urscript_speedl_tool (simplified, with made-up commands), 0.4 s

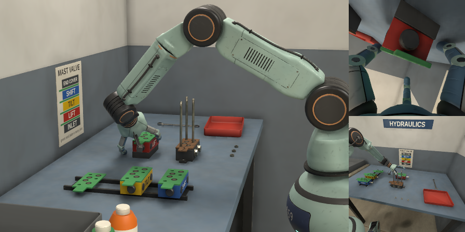R -116 442 1695, 16 54 83, -97 -7 24, 120, tips 0 -65 147, 65 37 144, -56 32 146. Base. Camera 505, 0 22 98, 100 0 0

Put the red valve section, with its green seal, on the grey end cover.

speedl(in_tool([-0.001, 0.002, -0.091, 0.00, 0.00, 0.00]), a=5)
rq_move(42)
set_thumb([0.000, 0.000, 0.000])
set_index([-0.017, -0.008, 0.006])
set_middle([0.000, 0.000, 0.000])
set_base([0.000, 0.000, 0.000])
